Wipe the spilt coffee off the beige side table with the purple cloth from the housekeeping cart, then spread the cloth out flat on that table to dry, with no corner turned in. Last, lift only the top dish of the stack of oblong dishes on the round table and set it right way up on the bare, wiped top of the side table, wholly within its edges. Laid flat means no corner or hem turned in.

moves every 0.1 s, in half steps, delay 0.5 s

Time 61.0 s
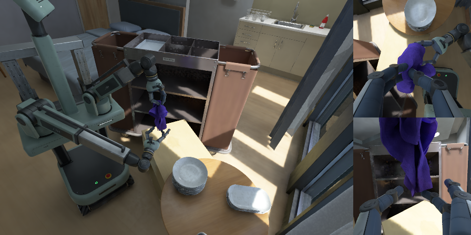C541 R483696447521481596598500479060t500473645i512574647m488526647e448701396 L485651455520598491425510435000t500499643i512484646m488479645e453607467

hold
Rt500506500m500494500
Rt500520497m500482496
Rt500521497m500481495
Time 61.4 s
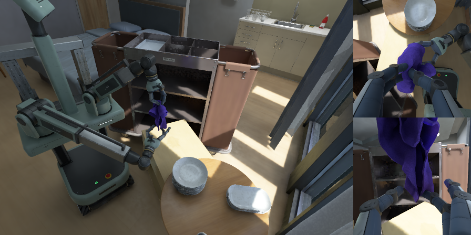C541 R484694449521481596598500479060t500473645i512574647m488526647e448700397 L485651455520598491425510435000t500499643i512484646m488479645e453607467

Rt500521495m500482494
Rt500514496m500484495
Rm500489496
hold
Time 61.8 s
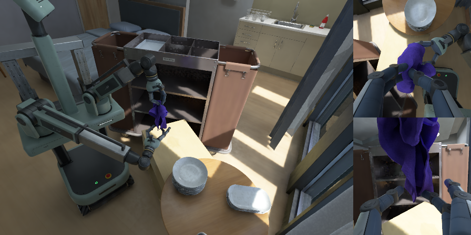C541 R484694448521481596598500479052t500479645i512574647m488521647e448700397 L485651455520598491425510435000t500499643i512484646m488479645e453607467

hold
hold
hold
hold
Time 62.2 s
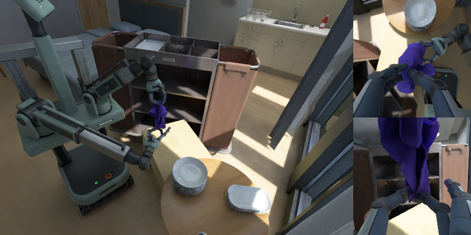C541 R484694448521481596598500479030t500494643i512574647m488508643e448700397 L485651455520598491425510435000t500499643i512484646m488479645e453607467

hold
R489490487491504502500
R478482475482510505500
R467472462473514509500
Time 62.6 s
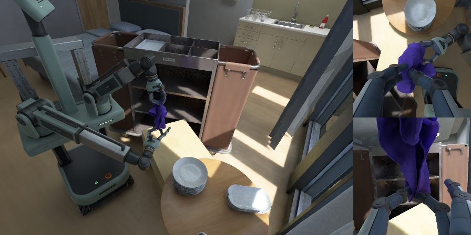C541 R484694448521481596598500479030t500494643i512574647m488508643e448700397 L485651455520598491425510435000t500499643i512484646m488479645e453607467

R462470458468514512500
R463466456465516513500
R462464458463516512500
R464460459463516512500
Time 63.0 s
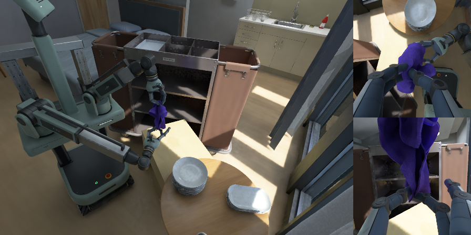C541 R482693447523486596597500477030t500494643i512574647m488508643e445697396 L485651455520598491425510435000t500499643i512484646m488479645e453607467

R463458460465516513500
R465454461465516513500
R467454464465516513500
R471458469468512512500
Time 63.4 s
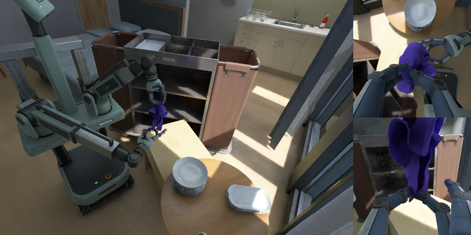C541 R476688440532507595595502468030t500494643i512574647m488508643e434682391 L485651455520598491425510435000t500499643i512484646m488479645e453607467

R477466473474510509500
R487478482484506506500
R492488491
hold
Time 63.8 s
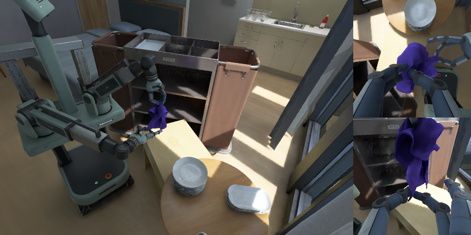C541 R471683434539526589592501460030t500495643i512574647m488508644e426669390 L484651455520598491425510435000t500499643i512484646m488479645e453607467

hold
R500498500
hold
hold
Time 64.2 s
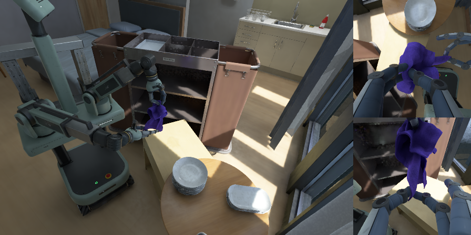C541 R468678429542540581589500454029t500495643i512574647m488508644e420656390 L484651455520598491425510435000t500499643i512484646m488479645e453607467

hold
hold
hold
hold
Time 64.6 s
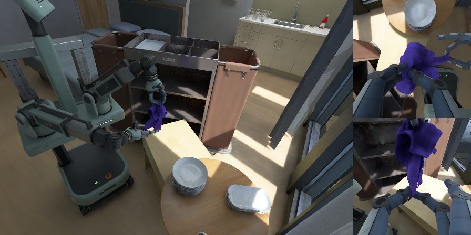C541 R468678429542541581589500455029t500495643i512574647m488508644e420655390 L484651455520598491425510435000t500499643i512484646m488479645e453607467

hold
Ri500497500
Ri500484505
Ri500477506
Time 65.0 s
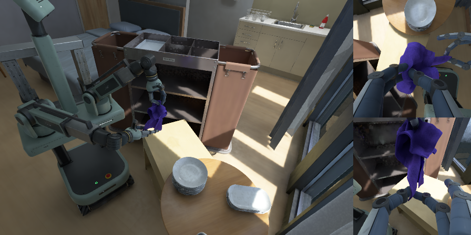C541 R468678429542541581589500455029t500495643i512574647m488508644e420655390 L484651455520598491425510435000t500499643i512484646m488479645e453607467

Ri500476505
Ri500476503
Ri500476501
Ri500476499
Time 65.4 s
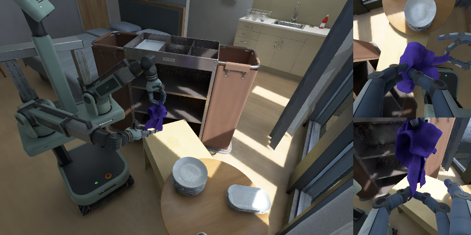C541 R468678429542540581589500455029t500495643i512572647m488508644e420655390 L484651455520598491425510435000t500499643i512484646m488479645e453607467

Ri500477498
Ri500477496
Ri500478494
Ri500482494
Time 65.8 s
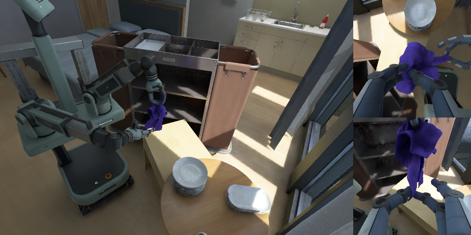C541 R468678429542540581589500455013t500495643i512542653m488508644e420655390 L484651455520598491425510435000t500499643i512484646m488479645e453607467

Ri500487494
Ri500490494
Ri500490494
Ri500490494
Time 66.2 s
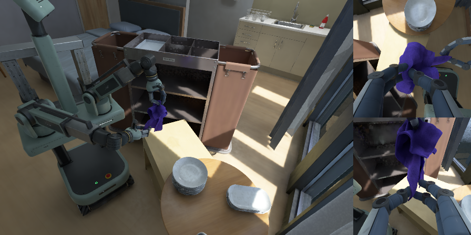C541 R468678429542540581589500455001t500495643i512518651m488508644e420655390 L484651455520598491425510435000t500499643i512484646m488479645e453607467

R500492500499502502500i500490494 L499496502
R501472498495500503500i500489494 L499492510492502500500
R502446499493500504500i500489493 L498488520484502499500
R505414497488500507500 L498484530475502499500
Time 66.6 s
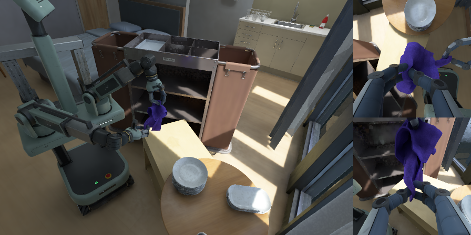C541 R468678429542540581589500455000t500495643i512509647m488508644e420655390 L484651455520598491425510435000t500499643i512484646m488479645e453607467

R507392498485500508500 L496480534471502500500
R507380496481500509500i500488493 L496478536467502499500
R507382496483500508500 L496478536467502499500i500522490
R507398498486500506500i500488493 L497482532471502500500
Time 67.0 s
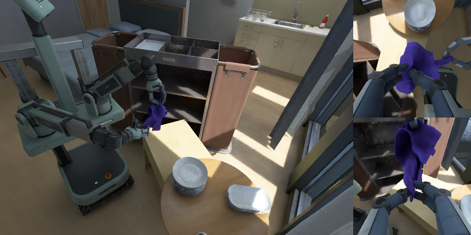C541 R468674429541543580589500454000t500494643i512508646m488508644e420651391 L484651456520597488425507435001t500499643i512484646m488479645e453606470

R505422497490500506500 L499486527477502500500
R502454499 L499490516485502500500
R501478498498500501500i500488493
hold
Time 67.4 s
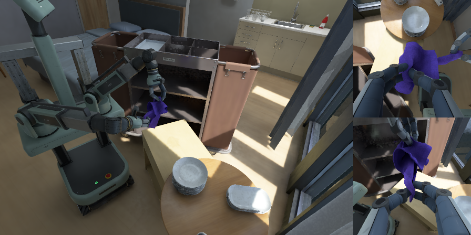C541 R469656429539553576589500454000t500495643i512508645m488508644e424631392 L484647462521593470424496435001t500500643i512485646m488479645e452606483

hold
hold
hold
Lt500480486i500518492m500516495
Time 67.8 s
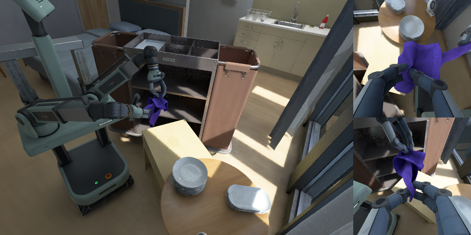C541 R470646428537557573589500454000t500494643i512508645m488508644e426621393 L484646465520590460423489437001t500500643i512485645m488479645e452607490

Lt500501497i500505498m500505499
Lt500524502i500490501m500494502
Lt500529502i500485501m500491502
Lt500531502i500482502m500489502
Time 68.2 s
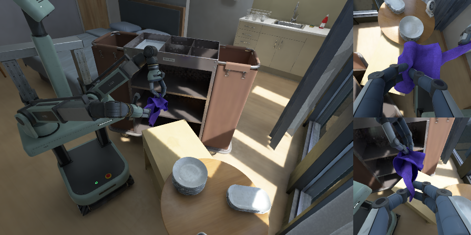C541 R470646429538557573589500454000t500494643i512508645m488508644e426620393 L484646465520589460423489437001t500500643i512485645m488479645e452607491

Lt500517501i500490501m500493501
Lt500506500i500496500m500497500
Lt500499500
Li500501500
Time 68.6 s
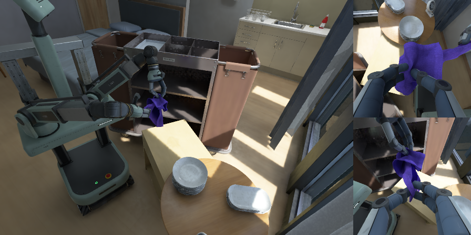C541 R470646428538557573589500454000t500494643i512508645m488508644e426620393 L484646465520589460423489437013t500511644i512482646m488478646e452607491

hold
L504494509494504498500
L513484529485510496500
R499498496493500502500 L523484544473518492500
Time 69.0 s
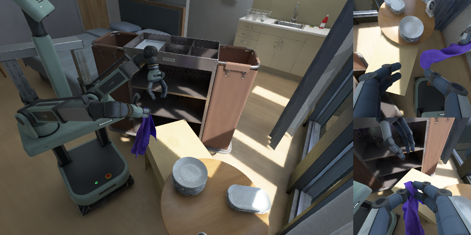C541 R470646428538557573589500454000t500494643i512508645m488508644e426620393 L484646465520589460423489437046t500532646i512469647m488470647e452607491

R498496491484500506500 L532488555462524489500
R498492485470500512500 L532518540454530485500
R498490479456498517500 L531558515449534483500
R496488476446498520500 L524594488445536482500
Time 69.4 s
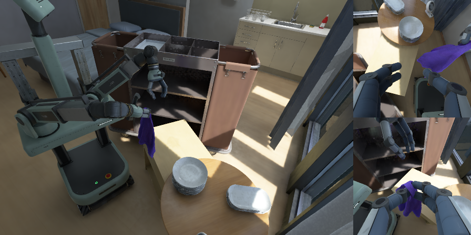C541 R470646428538557573589500454000t500494643i512508645m488508644e426620393 L484645466520589458422488438044t500531646i512470647m488470647e452607491

R496488472440498522500 L520612472445536482500
R496488472440498522500 L511616462445536482500
R496488472437498524500 L501612452445536482500
R496488472437498524500 L487606442445538482500
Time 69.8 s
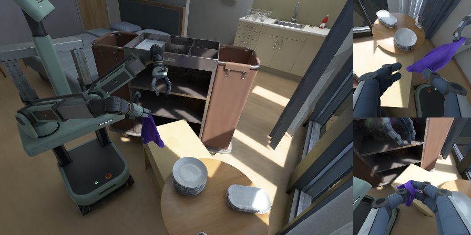C541 R470646426534569564589498455000t500494643i512508645m488508644e428613396 L490647473517573434412481457044t500531646i512470647m488470647e459616510

R496488472437498524500 L475600435445538482500
R494488463445492518500 L466596428445536482500
R491486450456484510500 L461590426447536483500
R490486441470478504500 L461580431452532484500
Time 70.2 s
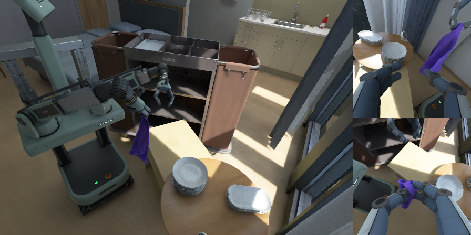C541 R469645421523591536590494457000t500494643i512508644m488507643e434601405 L492666466505545411403480484044t500531646i512470647m488470647e465644515

R492486441483476501500 L465564440460526487500
R494490457491482502500 L476544460474518490500
L486522477
R496498491
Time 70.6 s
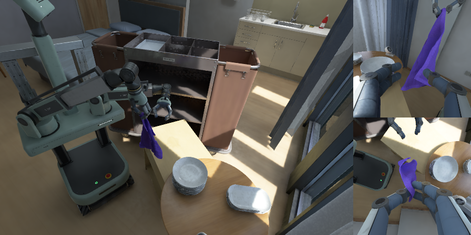C541 R468643414511599504593491464000t500494643i512508644m488507643e439595415 L487682455488514402401490511044t500531646i512470647m488470647e470672510

hold
L500498500500500500500
L500498500
hold
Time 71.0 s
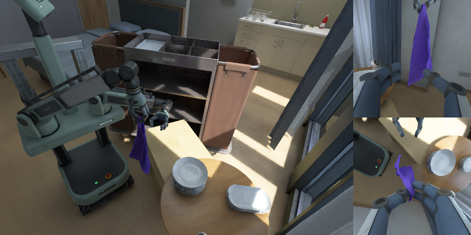C541 R467641406510599498596490475000t500494643i512508644m488507643e439593412 L482691447476497403403499524044t500531646i512470647m488470647e473687504

hold
hold
hold
hold
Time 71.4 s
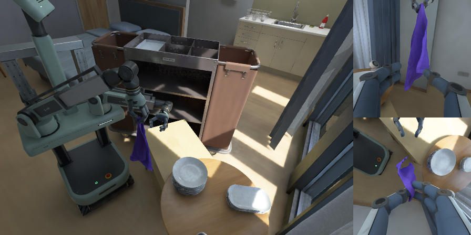C541 R467642406510599497596490475000t500494643i512508644m488507643e439593412 L482691447475496403403500525044t500531646i512470647m488470647e473688504

hold
hold
hold
hold
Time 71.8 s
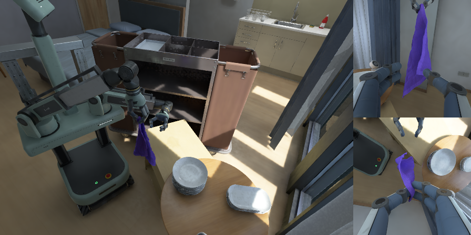C541 R467642406510599497596490475000t500494643i512508644m488507643e439593412 L482691447475496403403500525044t500531646i512470647m488470647e473688504

hold
hold
hold
hold
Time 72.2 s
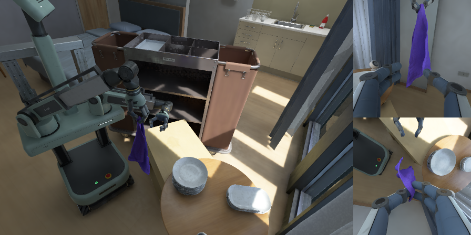C541 R467642406510599497596490475000t500494643i512508644m488507643e439593412 L482691447475496403403500525044t500531646i512470647m488470647e473688504

hold
hold
hold
hold
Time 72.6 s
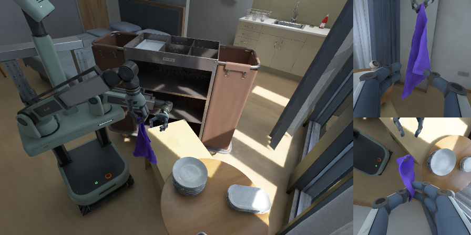C541 R467642406510599497596490475000t500494643i512508644m488507643e439593412 L482691447475496403403500525044t500531646i512470647m488470647e473688504

hold
hold
hold
hold
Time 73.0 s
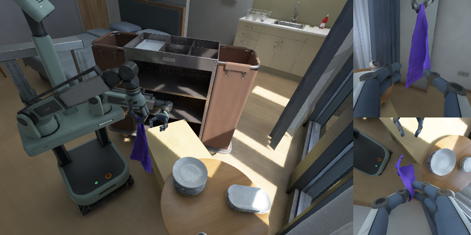C541 R467642406510599497596490475000t500494643i512508644m488507643e439593412 L482691447475496403403500525044t500531646i512470647m488470647e473688504

hold
hold
hold
hold
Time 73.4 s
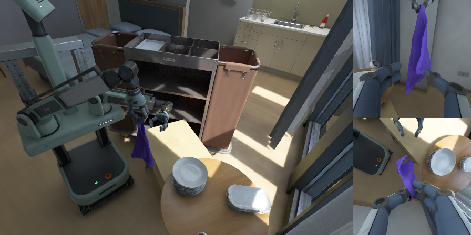C541 R467642406510599497596490475000t500494643i512508644m488507643e439593412 L482691447475496403403500525044t500531646i512470647m488470647e473688504

hold
hold
hold
hold
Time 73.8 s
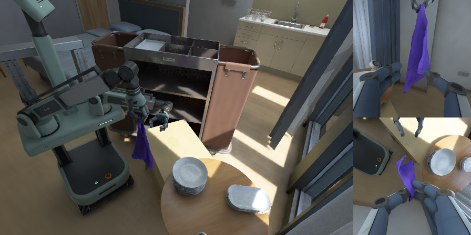C541 R467642406510599497596490475000t500494643i512508644m488507643e439593412 L482691447475496403403500525044t500531646i512470647m488470647e473688504

hold
hold
hold
hold
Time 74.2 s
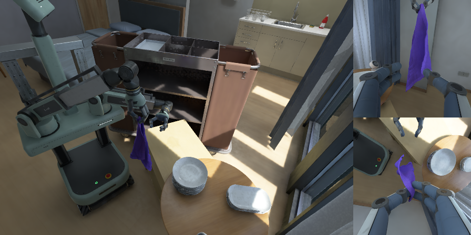C541 R467642406510599497596490475000t500494643i512508644m488507643e439593412 L482691447475496403403500525044t500531646i512470647m488470647e473688504

hold
hold
hold
hold
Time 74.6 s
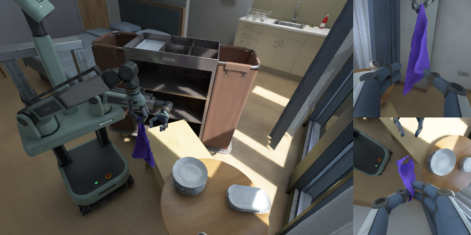C541 R467642406510599497596490475000t500494643i512508644m488507643e439593412 L482691447475496403403500525044t500531646i512470647m488470647e473688504

hold
hold
hold
hold
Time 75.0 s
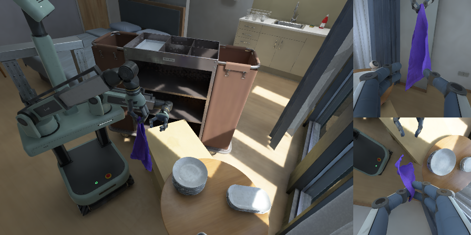C541 R467642406510599497596490475000t500494643i512508644m488507643e439593412 L482691447475496403403500525044t500531646i512470647m488470647e473688504

hold
hold
hold
hold
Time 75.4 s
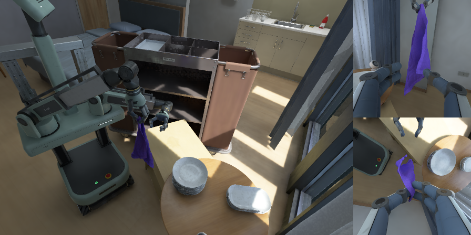C541 R467642406510599497596490475000t500494643i512508644m488507643e439593412 L482691447475496403403500525044t500531646i512470647m488470647e473688504

hold
hold
hold
hold
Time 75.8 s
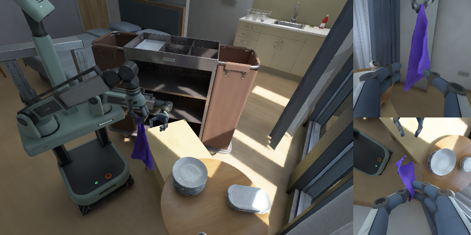C541 R467642406510599497596490475000t500494643i512508644m488507643e439593412 L482691447475496403403500525044t500531646i512470647m488470647e473688504

hold
hold
hold
hold
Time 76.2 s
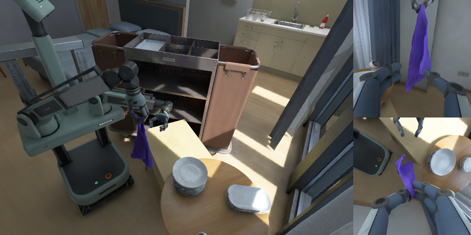C541 R467642406510599497596490475000t500494643i512508644m488507643e439593412 L482691447475496403403500525044t500531646i512470647m488470647e473688504

hold
hold
hold
hold
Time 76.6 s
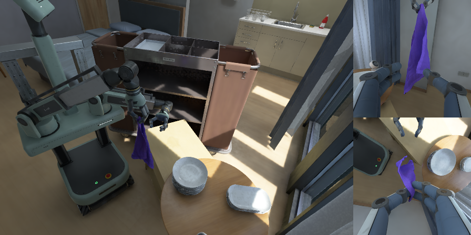C541 R467642406510599497596490475000t500494643i512508644m488507643e439593412 L482691447475496403403500525044t500531646i512470647m488470647e473688504

hold
hold
hold
hold
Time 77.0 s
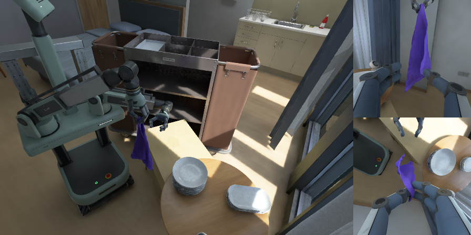C541 R467642406510599497596490475000t500494643i512508644m488507643e439593412 L482691447475496403403500525044t500531646i512470647m488470647e473688504

hold
hold
hold
hold
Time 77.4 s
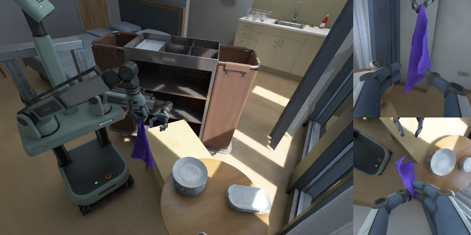C541 R467642406510599497596490475000t500494643i512508644m488507643e439593412 L482691447475496403403500525044t500531646i512470647m488470647e473688504

hold
hold
hold
hold
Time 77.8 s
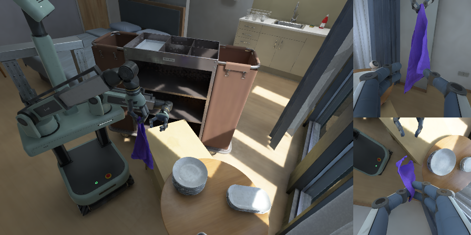C541 R467642406510599497596490475000t500494643i512508644m488507643e439593412 L482691447475496403403500525044t500531646i512470647m488470647e473688504

hold
hold
hold
hold
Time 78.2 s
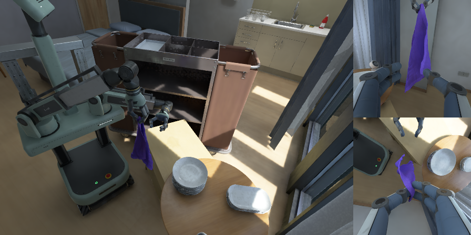C541 R467642406510599497596490475000t500494643i512508644m488507643e439593412 L482691447475496403403500525044t500531646i512470647m488470647e473688504

hold
hold
hold
hold
